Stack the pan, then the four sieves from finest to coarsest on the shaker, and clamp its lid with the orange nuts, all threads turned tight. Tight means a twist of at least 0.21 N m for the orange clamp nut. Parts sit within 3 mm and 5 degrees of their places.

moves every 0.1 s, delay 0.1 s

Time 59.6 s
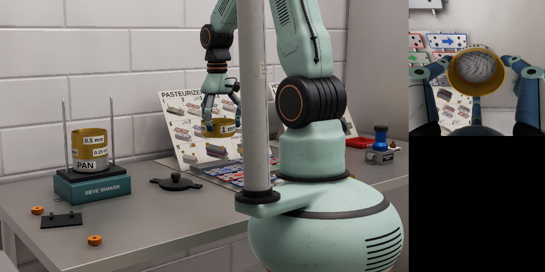C511 R506562612501600501400501491094t500444647i548527647m453526647e542447553

R450493474
R450492475
R449492474
R449493474
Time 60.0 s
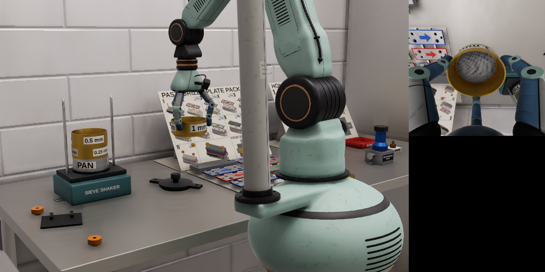C511 R485559601501600501400501491094t500444647i548527647m453526647e536447551

R450493474
R450493475
R450493474
R450493475500500500500
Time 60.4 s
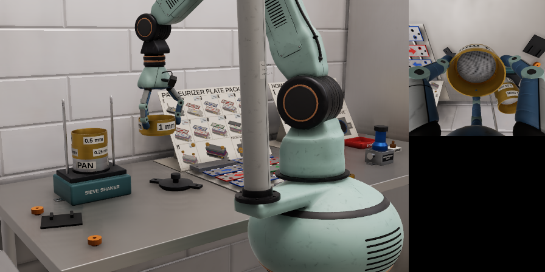C511 R463556589500600500400500491094t500444647i548527647m453526647e528449550

R450493477
R448494486m538483490
R447494498
R452496516
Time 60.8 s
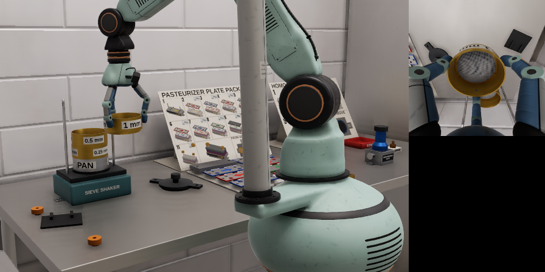C511 R441553581501600501400501492094t500444647i548527647m453526647e515455550

R458498530
R470500533
R480500527
R490500515
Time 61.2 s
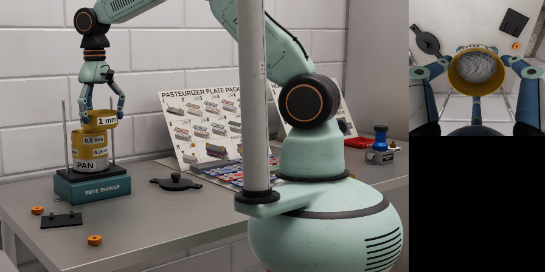C511 R425552593501600500400501492094t500444647i549527647m453526647e501466557

hold
hold
hold
R493500510
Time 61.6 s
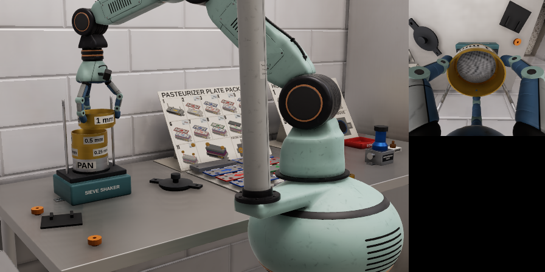C511 R423552595500600500400500492094t500444647i549527647m453526647e499469559

R485501521
R481505526
R481509526500500501500
R489511516
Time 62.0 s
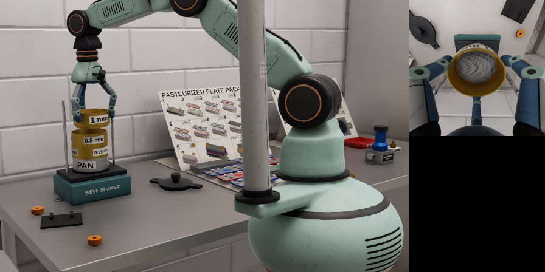C511 R417554604500600500400500492094t500444647i549527647m453526647e494476563

R497511505
R500510500
R500509500
R500506500
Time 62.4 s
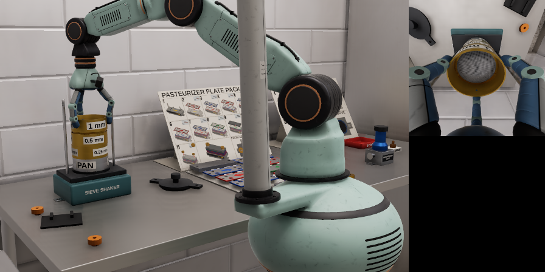C511 R415558607500600500400500491094t500444647i549527647m453526647e491482566

hold
hold
R500500500t500513500i480491498m520491498
R500499500t500499500i500500501m500500501
R500498500t500498500i502501500m498501500
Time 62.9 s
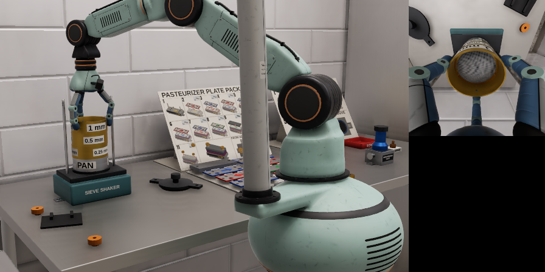C511 R415559607499600500400499491095t500443647i549527647m453526647e491482566

R500497500t500496500i503502500m497502500
R500493500t500491500i508505500m491506500
R501488499t500478499i519512499m481512499
R506480492t500480499i518511499m480512499
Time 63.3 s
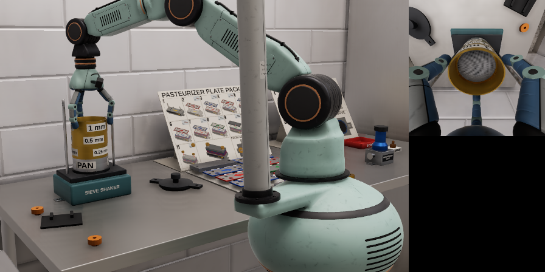C511 R415558607500600500400500491105t500438647i553530647m448529647e491482566

R512475482t500486499i512508499m487508499
R521479469t500496500i504503500
R529489460
R532496457
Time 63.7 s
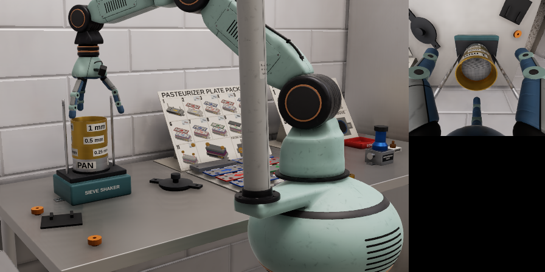C511 R420549599499600500400499491142t500417646i571541646m429541646e497472560

R531499458
R525500465
R519500475
R510500487
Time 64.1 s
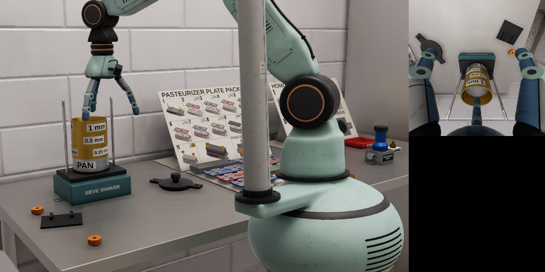C511 R433548581499600501400499492142t500418646i571541647m429541646e510458551

R503500496499500499500
hold
R499500501
hold
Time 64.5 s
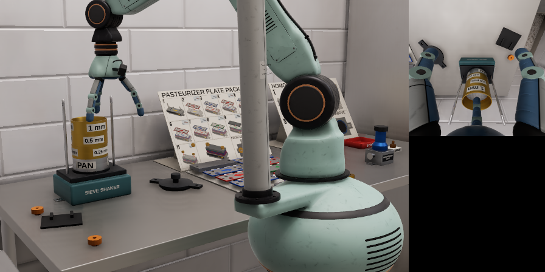C511 R435548578500600500400500491142t500418646i571541647m429541646e512456549

B500497500
B500492500
B500487500
B500482500
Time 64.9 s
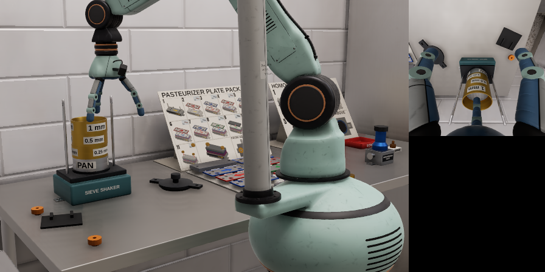C511 R436548579500600500400500491142t500418646i571541647m429541646e513457550

B500477500
B500472500
B500469500
B500466500
